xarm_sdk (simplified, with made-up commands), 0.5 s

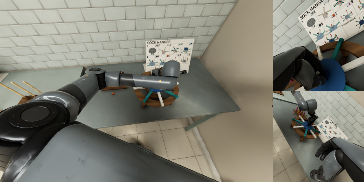R 421 -419 1152, 1 0 -100, 62 79 0, 38, tips 17 20 124, 26 74 124, 6 74 124, -13 40 67. L 577 36 961, 0 0 -100, -80 -60 0, 20, tips 17 -28 123, 25 -63 124, 6 -65 124, -13 -40 61. Base. Camera 119 25 1445, 55 20 -81, 35 -94 0
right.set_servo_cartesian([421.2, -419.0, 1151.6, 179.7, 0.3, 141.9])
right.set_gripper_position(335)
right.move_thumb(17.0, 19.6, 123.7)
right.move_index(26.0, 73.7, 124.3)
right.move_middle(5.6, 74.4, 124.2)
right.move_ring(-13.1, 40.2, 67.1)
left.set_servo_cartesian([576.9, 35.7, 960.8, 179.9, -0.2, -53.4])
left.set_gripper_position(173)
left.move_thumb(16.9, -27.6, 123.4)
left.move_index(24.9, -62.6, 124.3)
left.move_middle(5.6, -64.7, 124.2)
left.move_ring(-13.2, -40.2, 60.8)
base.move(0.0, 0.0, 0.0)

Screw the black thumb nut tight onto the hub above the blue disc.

right.set_servo_cartesian([421.0, -418.9, 1151.7, 179.8, 0.3, 141.9])
right.set_gripper_position(336)
right.move_thumb(16.9, 19.0, 123.9)
right.move_index(26.3, 74.0, 124.2)
right.move_middle(5.6, 74.6, 124.3)
right.move_ring(-13.1, 40.2, 67.5)
left.set_servo_cartesian([576.2, 34.5, 954.1, 180.0, -0.2, -81.8])
left.set_gripper_position(37)
left.move_thumb(19.7, -52.6, 114.4)
left.move_index(23.9, -51.3, 120.1)
left.move_middle(5.6, -53.6, 119.1)
left.move_ring(-13.3, -41.5, 56.7)
